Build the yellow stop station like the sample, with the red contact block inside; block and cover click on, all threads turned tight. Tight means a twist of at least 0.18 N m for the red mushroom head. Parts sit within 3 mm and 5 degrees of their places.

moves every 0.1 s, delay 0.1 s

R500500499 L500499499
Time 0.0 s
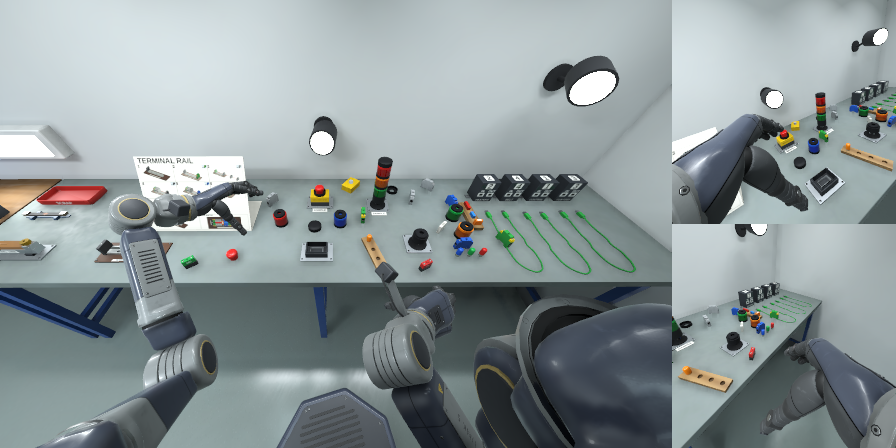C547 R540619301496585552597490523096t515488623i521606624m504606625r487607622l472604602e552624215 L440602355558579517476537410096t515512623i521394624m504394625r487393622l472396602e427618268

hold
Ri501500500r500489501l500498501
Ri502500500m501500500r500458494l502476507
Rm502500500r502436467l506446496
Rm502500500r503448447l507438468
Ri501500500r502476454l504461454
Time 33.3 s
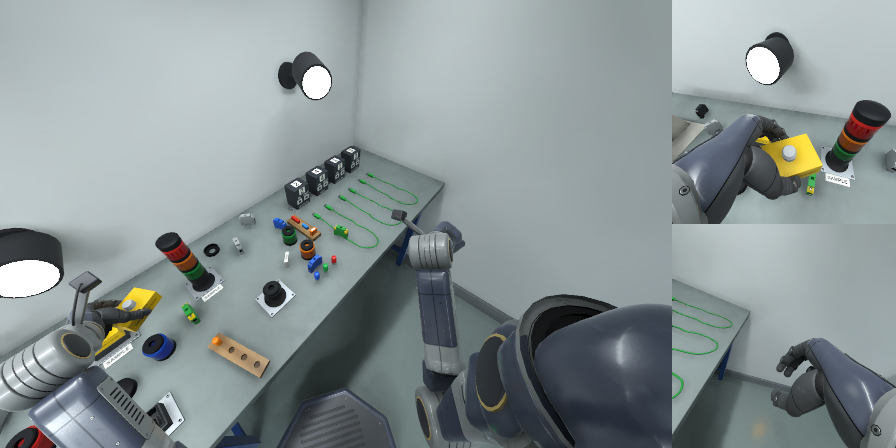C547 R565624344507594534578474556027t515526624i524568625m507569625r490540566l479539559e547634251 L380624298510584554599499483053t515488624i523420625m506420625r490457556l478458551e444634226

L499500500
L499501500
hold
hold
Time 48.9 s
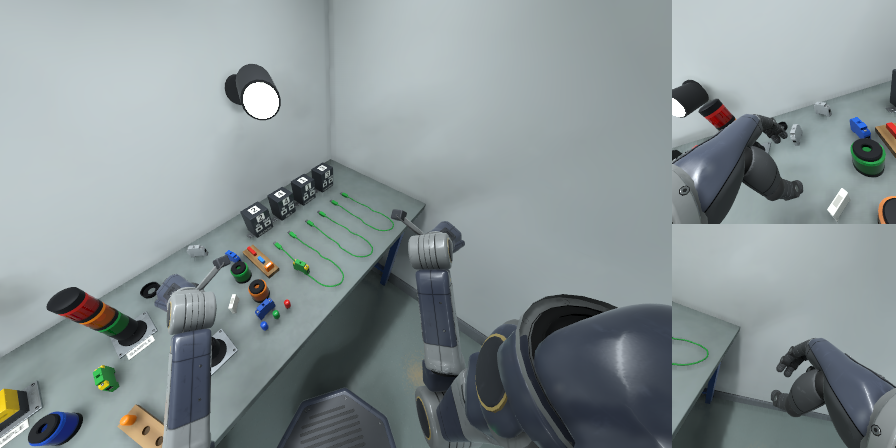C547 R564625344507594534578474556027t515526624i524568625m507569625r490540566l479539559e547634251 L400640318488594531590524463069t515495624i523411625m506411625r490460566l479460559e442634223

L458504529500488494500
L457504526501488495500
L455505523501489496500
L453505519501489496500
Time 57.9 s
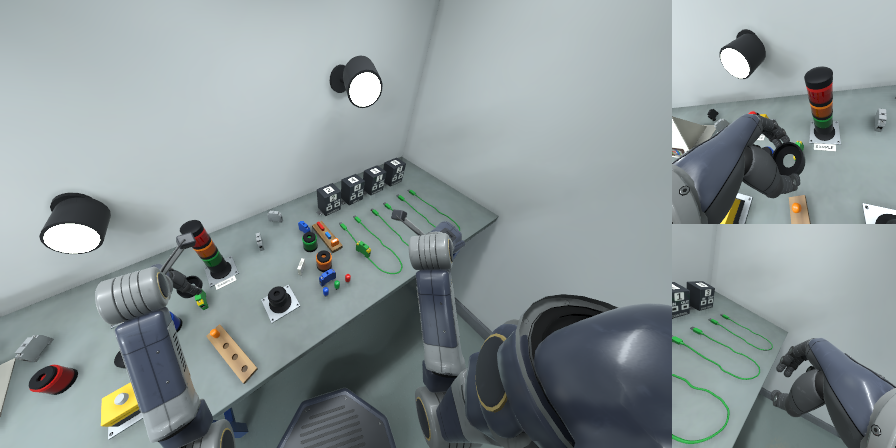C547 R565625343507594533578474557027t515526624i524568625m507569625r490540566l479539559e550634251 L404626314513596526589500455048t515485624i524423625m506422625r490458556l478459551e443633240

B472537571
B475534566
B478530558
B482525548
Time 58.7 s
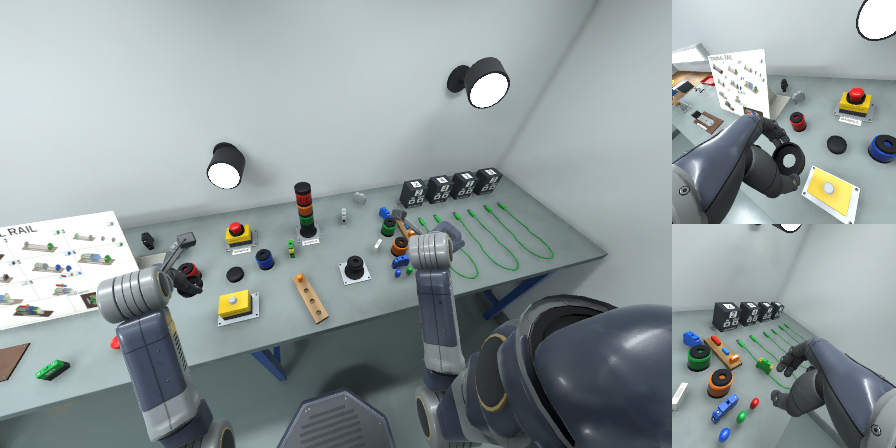C547 R565624344508594534578473556027t515526624i524568625m507569625r490540566l479539559e548634252 L405626315513596526589500454048t515485624i524423625m506422625r490458556l478459551e441633238

hold
hold
hold
hold
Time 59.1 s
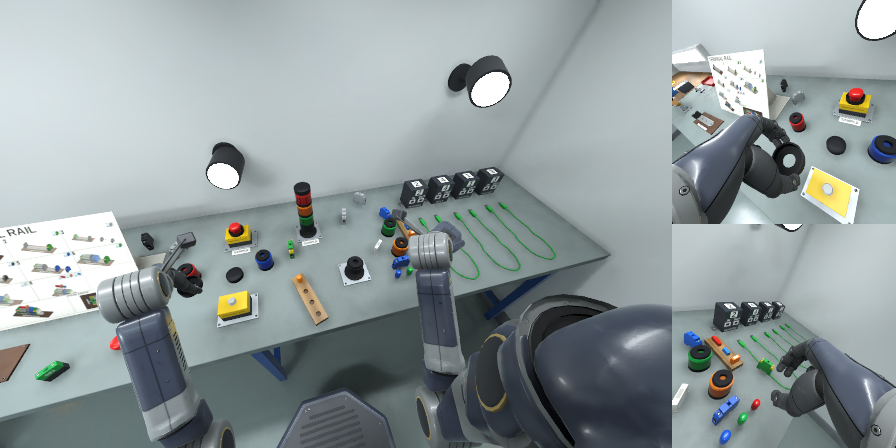C547 R564625344507594533578474557027t515526624i524568625m507569625r490540566l479539559e546634250 L404626314513596526589500454048t515485624i524423625m506422625r490458556l478459551e440633236

Lt500485498m500508498r500499499
hold
hold
hold
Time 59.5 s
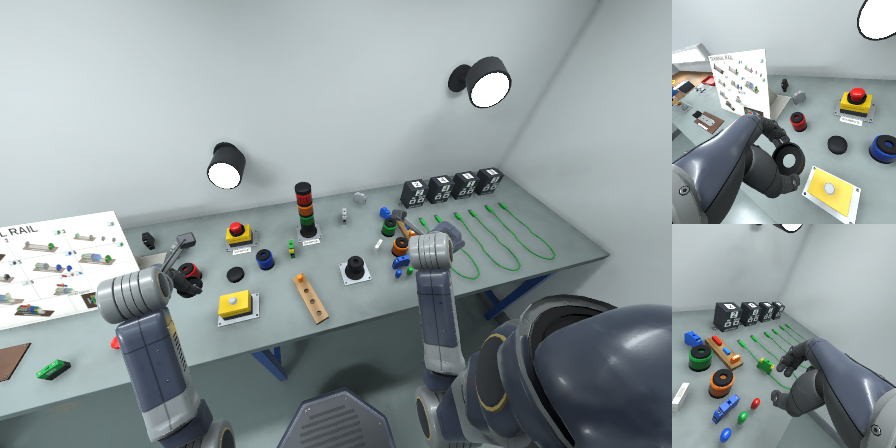C547 R564625344507594533578474556027t515526624i524568625m507569625r490540566l479539559e547634251 L404626314513596526589500455048t514486624i524423625m506422625r490457556l478459551e440633237

L508508501
L516518504
L524527507500499500500
L527533509
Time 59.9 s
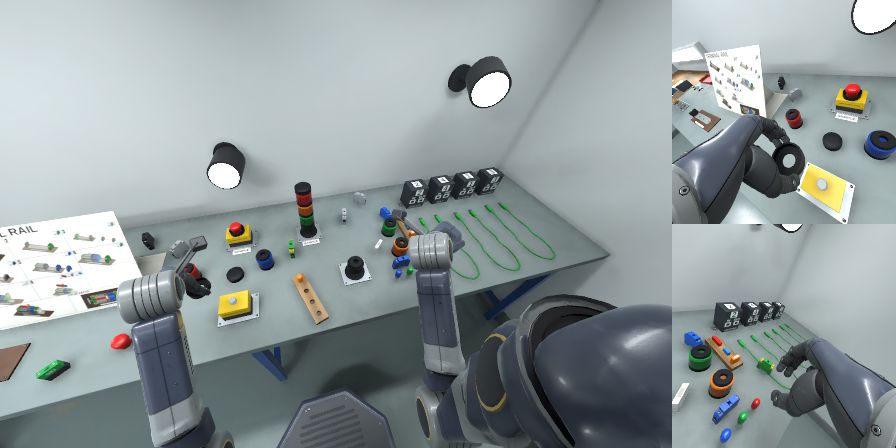C547 R564625344507594533578474556027t515526624i524568625m507569625r490540566l479539559e547634251 L409632316513596526589500455048t514486624i524423625m506422625r490457556l478459551e441633233

L524537508501499500500
L519538506
L511533502
L503525500
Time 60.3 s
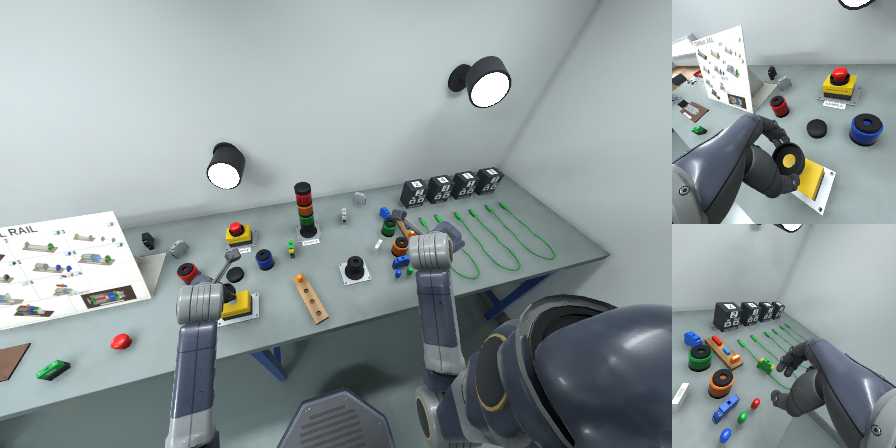C547 R564625344507594533578474556027t515526624i524568625m507569625r490540566l479539559e547634251 L418648319513596526590500456048t514486624i524423625m506422625r490457556l478459551e442634224

L500514499500500500500
L500504499
hold
hold
hold
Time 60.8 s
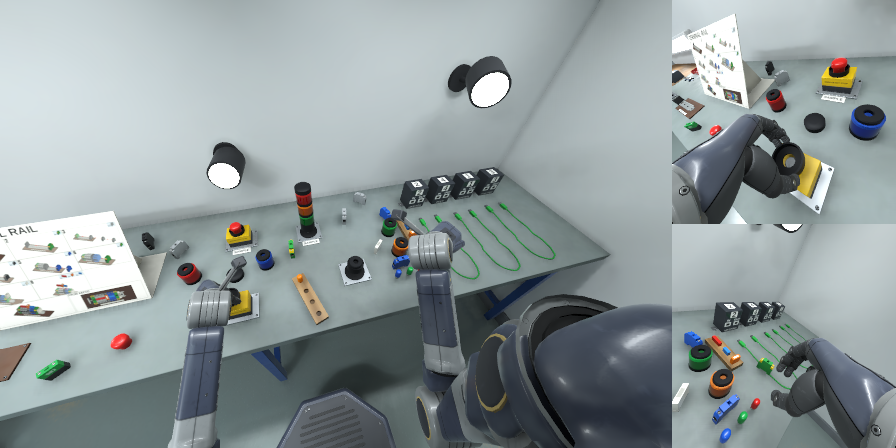C547 R564625344507594533578474556027t515526624i524568625m507569625r490540566l479539559e547634251 L419653319513596526590500456048t514486624i524423625m506422625r490457556l478459551e442634220

L500504499499500500500
L501509499498500501500
L501509499
L501507499
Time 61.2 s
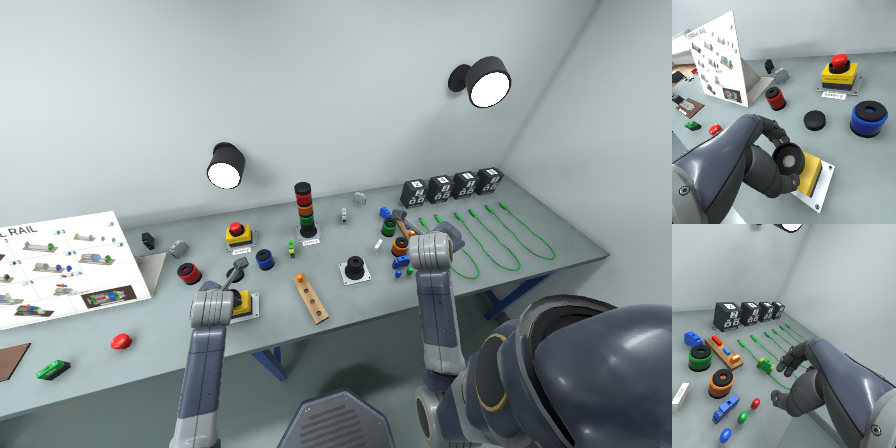C547 R564625344507594533578474556027t515526624i524568625m507569625r490540566l479539559e547634251 L419655319512596524590500456048t514486624i524423625m506422625r490457556l478459551e442634220

L500506499
L500506499
hold
hold
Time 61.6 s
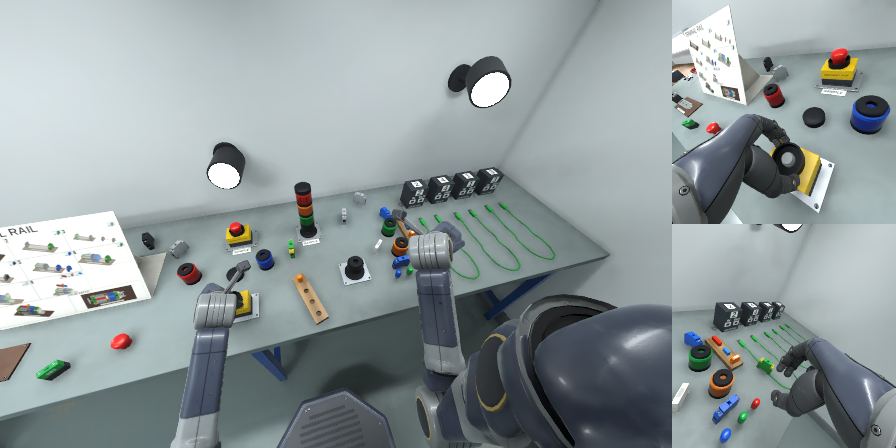C547 R564625344507594533578474556027t515526624i524568625m507569625r490540566l479539559e547634251 L419658319512596524590500456048t514486624i524423625m506422625r490457556l478459551e442633219

L500500499
hold
Lt501489499i500506500m500506499
Lt500496500i500502500m500502500
Lt500501500i500499500m500499500
Lt500502500i500498500m500498500
Lt500503500i500496500m500496500
Lt500504500i500496500m500495500
Lt500506500i500493500m500492500r500502504l500500503
Lt500504500m500492500r500501503l500501503
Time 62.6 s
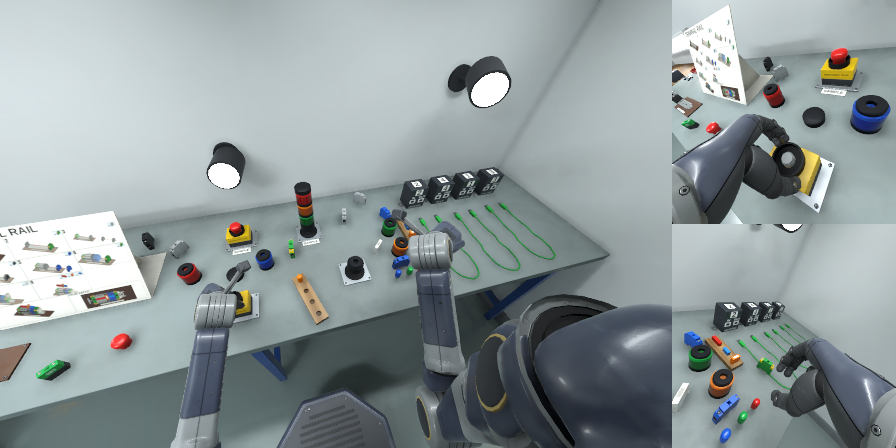C547 R564625344507594533578474556027t515526624i524568625m507569625r490540566l479539559e547634251 L419658319512596524590500456057t514490625i524418626m506418625r490457556l478459551e442633219

Lt501499500i500500499m500497501r500502507l501502506
L499489500t501497500i500501500m500501501r500501508l501502507
L499473499t501492500i499504500m500505500r500501505l501501504
L489466496498500501500t501487499i499505500m500508499r500500499l500500499
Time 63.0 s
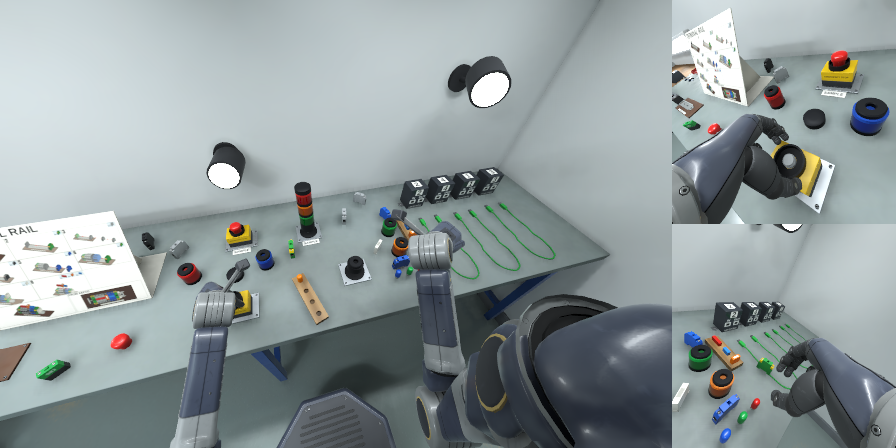C547 R564625344507594533578474556027t515526624i524568625m507569625r490540566l479539559e547634251 L419655319512596524590500456060t515491625i524416625m506415626r490460564l479461558e442634220

L472469490496500502500t501485498i499507499m500509498l501500497
L459479486496500502500t500499500i500502500m500502500r500500502l500500502
L452491484496500502500t499508500i501498500m500497500r500500502l500500502
L449498483496500502500t499510501m500495501l500500503
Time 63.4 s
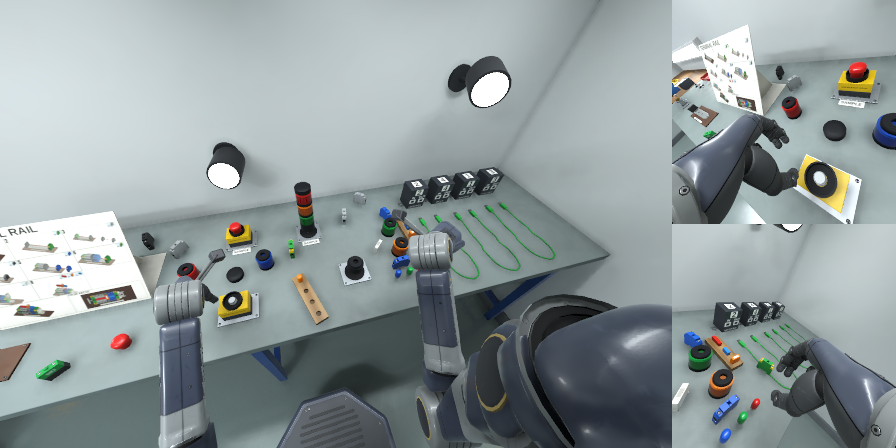C547 R564625344507594533578474556027t515526624i524568625m507569625r490540566l479539559e547634251 L405644315509598520590500456044t516480624i523421625m506422624r490460564l479461558e442634226

L448500482496500502500r500500502
L448500482496500502500i500499500
L449500482496500502500
L449500483496500502500
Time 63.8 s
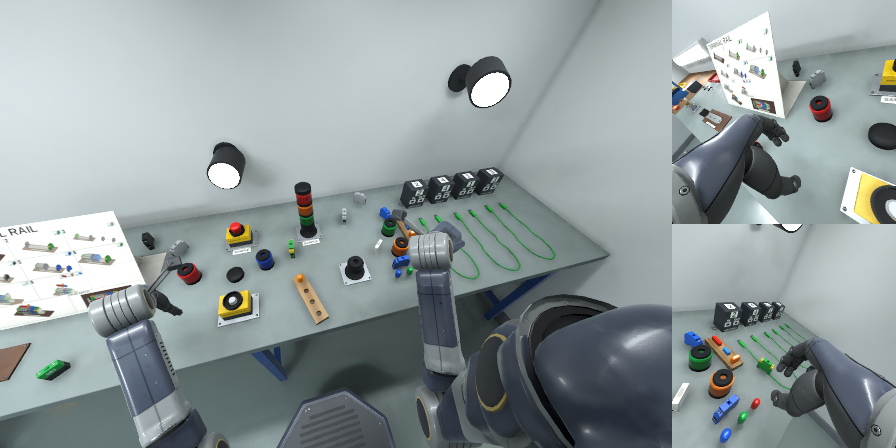C547 R564625344507594533578474556027t515526624i524568625m507569625r490540566l479539559e547634251 L382644308507599513590500456055t515488624i524419625m506418625r490460566l479461560e441633232

L449500483496499502500
L449500482496499503500
L449500482496500503500
L452507483496500503500
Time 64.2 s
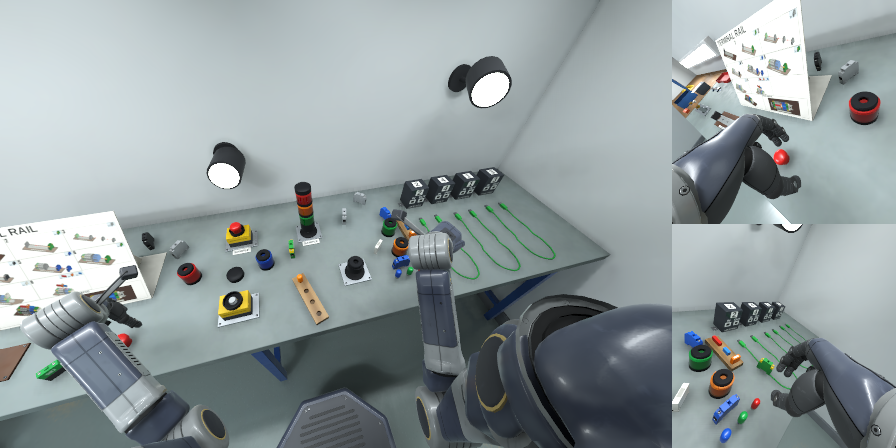C547 R564625344507594533578474556027t515526624i524568625m507569625r490540566l479539559e547634251 L360644300504600507590500456055t515488624i524419625m506418625r490460566l479461560e435632241

L457517485496500503500
L470524490496500502500
L485527495497500502500
L496520498498500502500
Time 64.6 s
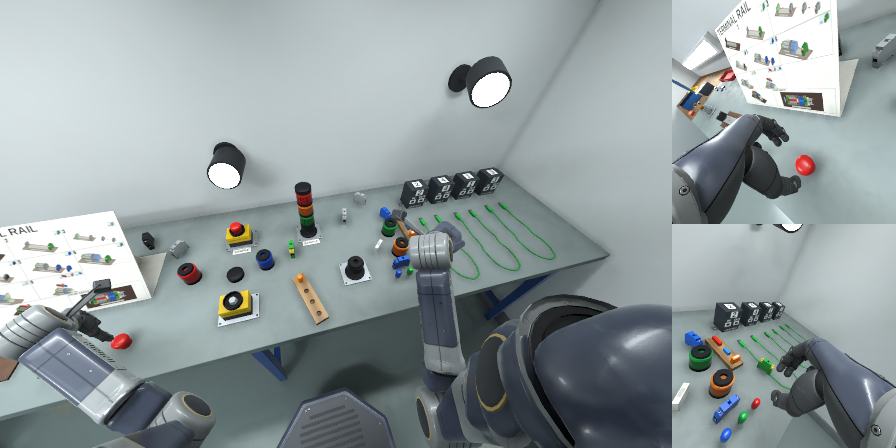C547 R565624344507594533578474556027t515526624i524568625m507569625r490540566l479539559e547634251 L343652295501600501590499456055t515488624i524419625m506418625r490460566l479461560e428629246

L501509499
hold
hold
hold
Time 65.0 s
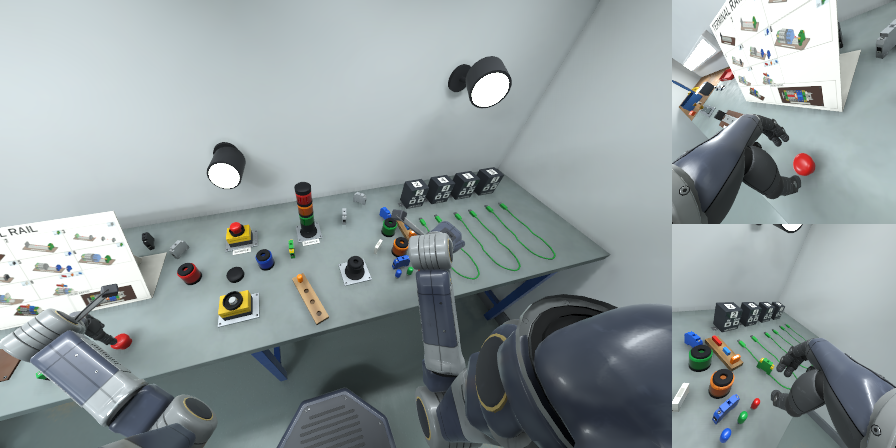C547 R564625344507594533578474556027t515526624i524568625m507569625r490540566l479539559e547634251 L343656295500600500590500456055t515488624i524419625m506418625r490460566l479461560e429630245

hold
hold
L501499499
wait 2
L501510499
L501520499
L501525500
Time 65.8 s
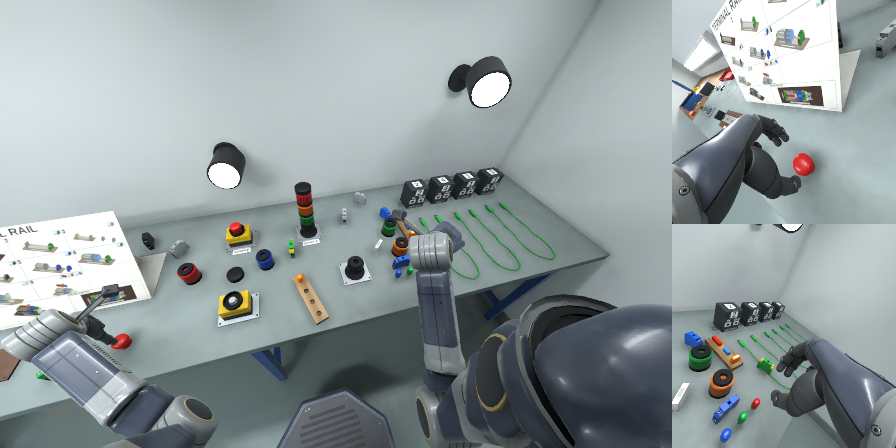C547 R564625344507594533578474556027t515526624i524568625m507569625r490540566l479539559e547634251 L343658295500600500590500456055t515488624i524419625m506418625r490460566l479461560e429630244

L501524500
L501520499
L501514499
L500507499
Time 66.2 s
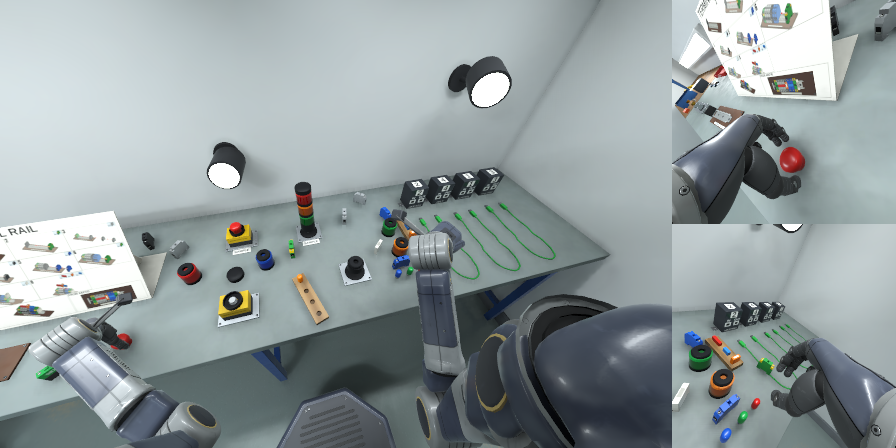C547 R565625344507594533578474556027t515526624i524568625m507569625r490540566l479539559e547634251 L343668295500600500590500456055t515488624i524419625m506418625r490460566l479461560e431631242

hold
hold
hold
Lt500495500i500505500m500505500
hold
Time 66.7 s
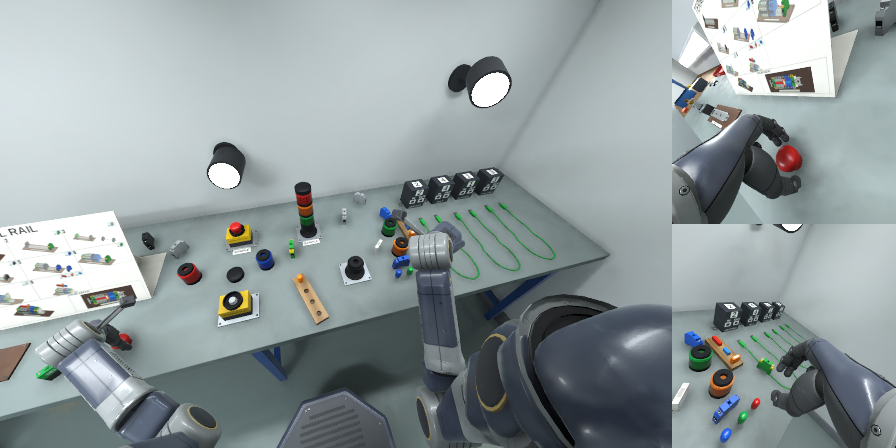C547 R565625344507594533578474556027t515526624i524568625m507569625r490540566l479539559e547634251 L343670295500600500590500456055t515488624i524419625m506418625r490460566l479461560e431631242

Lt500495500i500505500m500505500
Lt500496500i500505500m500505500
Lt500496500i500505500m500505500
Lt500496500i500505500m500505500
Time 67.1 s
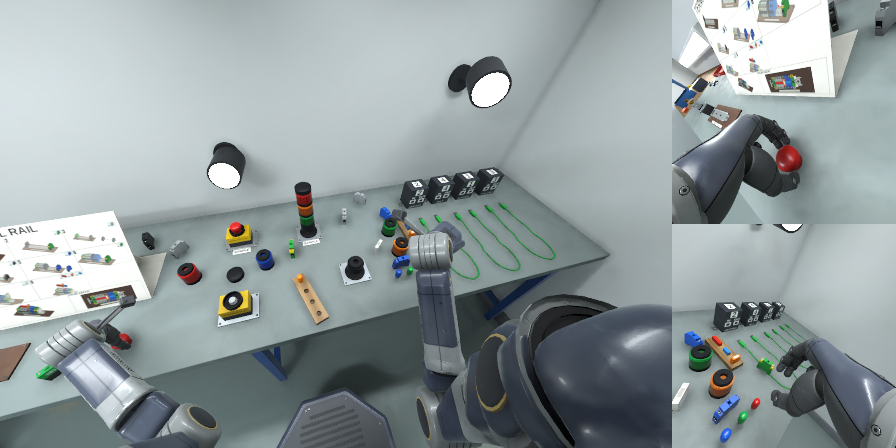C547 R565625344507594533578474556027t515526624i524568625m507569625r490540566l479539559e547634251 L343670295500600500590500456043t515482625i524425625m506425625r490460566l479461560e431631242

Lt500496500i500505500m500505500
Lt500496500i500505500m500505500
Lt500500499i500499500m500505500
Lt500496499i500501499m500501499r500500499
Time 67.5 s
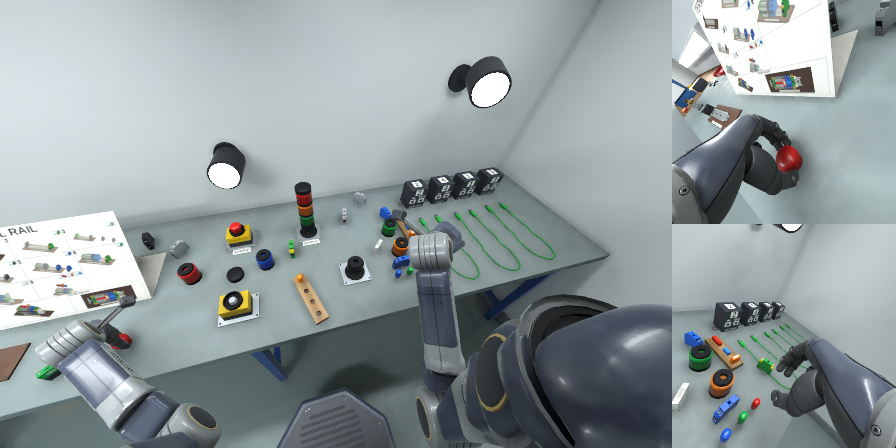C547 R564625344507594533578474556027t515526624i524568625m507569625r490540566l479539559e547634251 L343670295500600500590500456036t515480625i524430626m506430625r490460566l479461560e431631242

Lt501488498i499504499m500503499r500500498l500500498
Lt501485498i499506499m500504498r500500497
Lt500489498r500500497l501500497
Lt500489498i499507499r500500497
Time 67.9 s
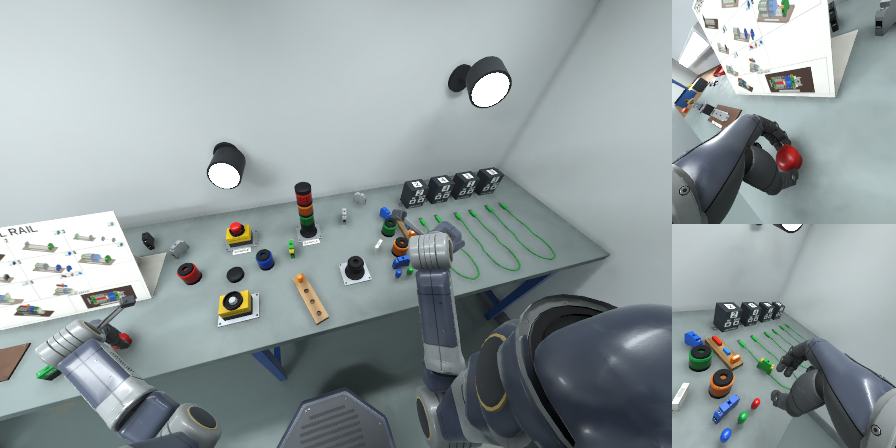C547 R565625344507594533578474556027t515526624i524568625m507569625r490540566l479539559e547634251 L343670295500600500590500456034t515478624i524429625m506430625r490460564l479461558e431631242

Lm500506498r500500497l501499497
Lr500500497
Lt501489498r500500497l500500498
L501492499r499500497l500500498
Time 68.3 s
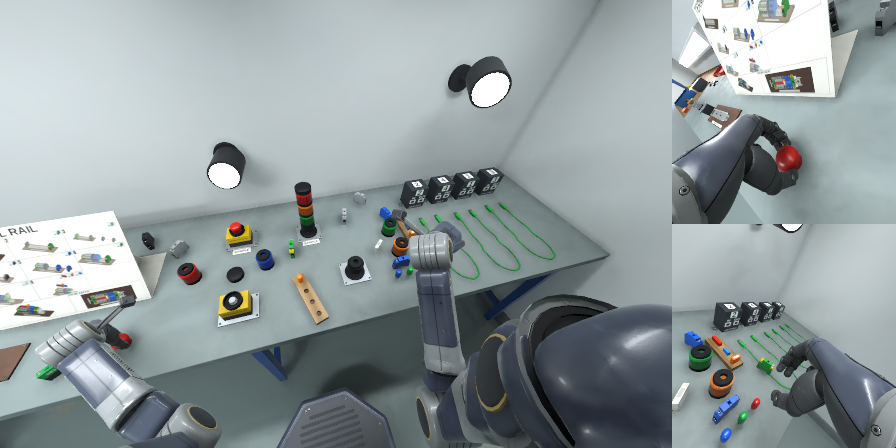C547 R564625344507594533578474556027t515526624i524568625m507569625r490540566l479539559e547634251 L343670295500600500590500456034t515478624i524430625m506430625r491460561l479460555e431631242

L501479499
L500465500r500499498l500499498
L500454500
L500450499
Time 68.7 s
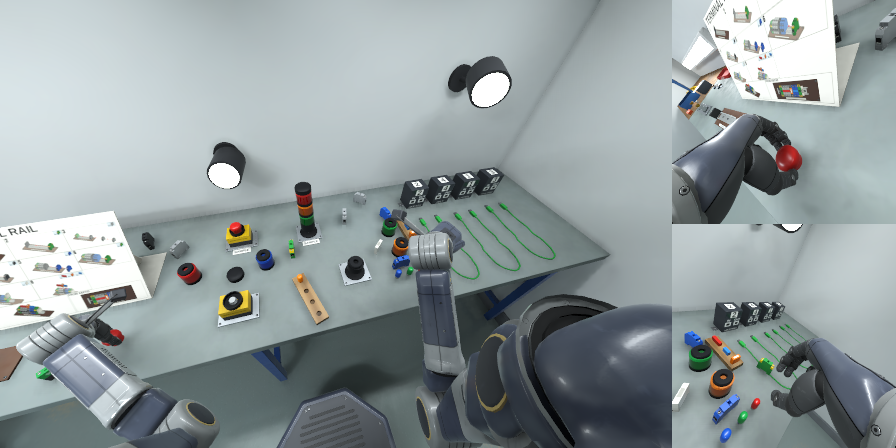C547 R565624344507594533578474556027t515526624i524568625m507569625r490540566l479539559e547634251 L343660295500600500590500456034t515478624i524430625m506430625r490459558l479460553e430631243

L500450499t501488497r499499499l500499499
L501456499t501486497i499507498
L501465499t501485497i499508498m500507498
L500477499r500499499
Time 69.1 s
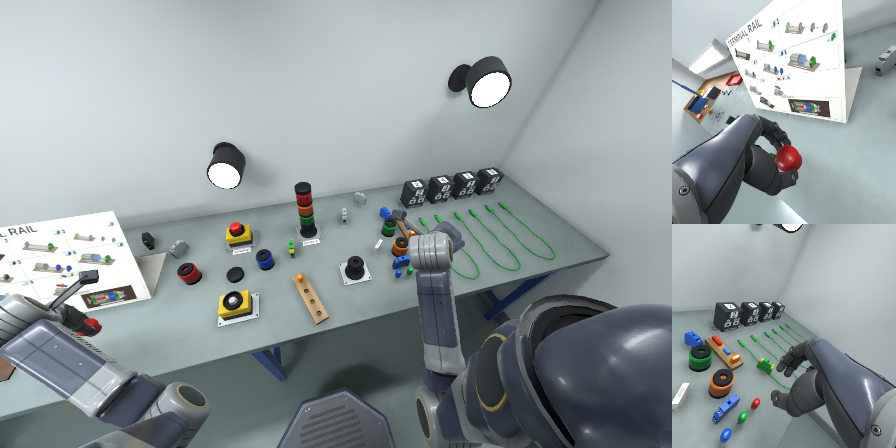C547 R565625344507594533578474556027t515526624i524568625m507569625r490540566l479539559e547634251 L343640295500600500590500456034t515478624i523430625m506430625r490458557l478459551e425628249

L500489499
hold
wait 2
L501499501
L502497503
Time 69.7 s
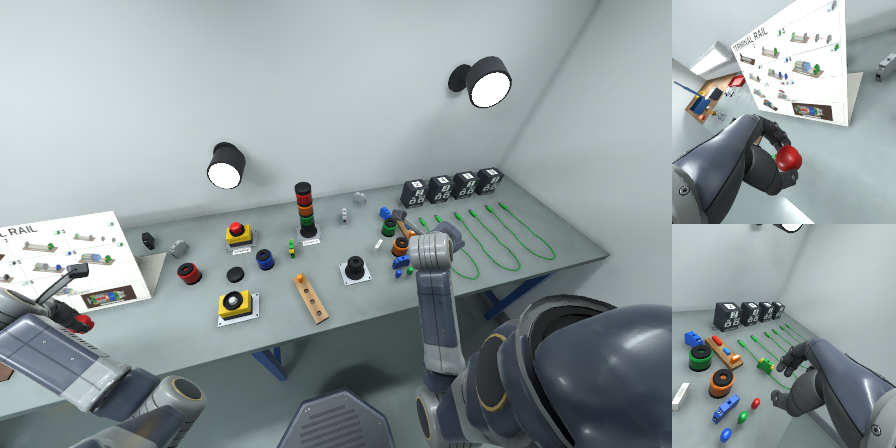C547 R565624344507594533578474556027t515526624i524568625m507569625r490540566l479539559e547634251 L343636295500600500590500456033t515478624i523430625m507430625r490458556l478458551e423626252

L504493507500501500500e496498501
L507489511500502500500e493498500
L509486514500503500500e491497501
L511484517500504500500e490496501
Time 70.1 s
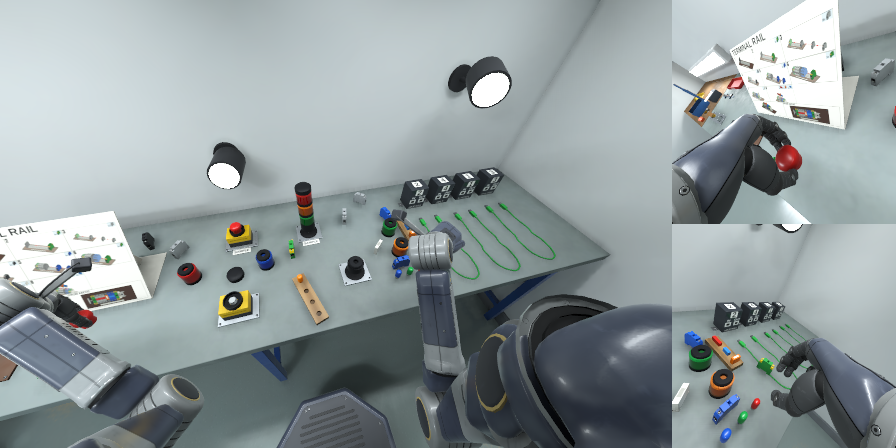C547 R565625344507594533578474556027t515526624i524568625m507569625r490540566l479539559e547634251 L345633298500600500589500455033t515478624i523430625m507430625r490458556l478458551e421626252

L514482520501505500500e488496501
L519482522501506500500e487496500
L524482524500507500500e486495499
L529482525500508500500e486494498
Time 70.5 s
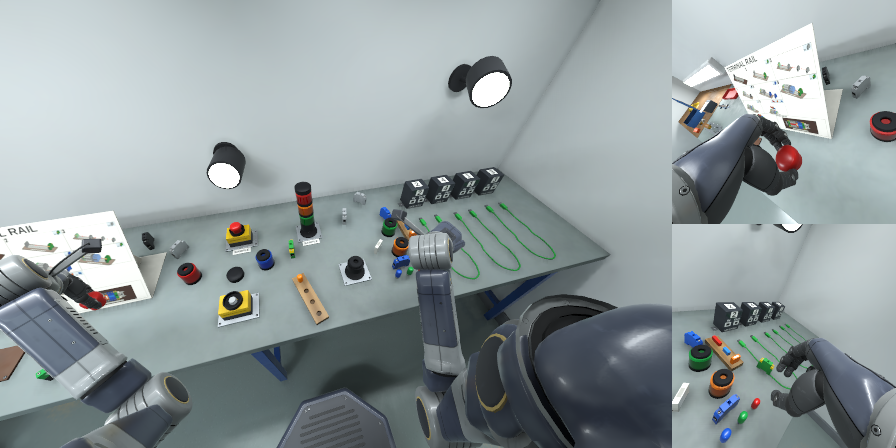C547 R565624344507594533578474556027t515526624i524568625m507569625r490540566l479539559e547634251 L351626307500600500586500448033t515478624i523430625m507430625r490458556l478458551e417624252

L534485525500509500500e486494497
L538489524500510500500e486495496
L542492522500510499500m499507498r500499499e487496495
L546496518500511499500t501484496i499509498e489497493
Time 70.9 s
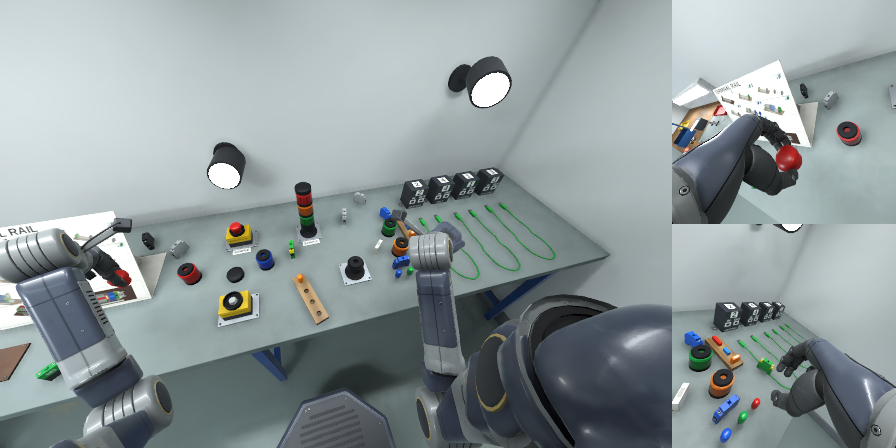C547 R565625344507594533578474556027t515526624i524568625m507569625r490540566l479539559e547634251 L365620318499600500578500437033t515478624i523430625m507430625r490458556l478458551e411622251

L548500514501511500500e490498491
L549505510501511500500e492499490
L549508506500511499500e493500489
L548511502500510499500e495500489
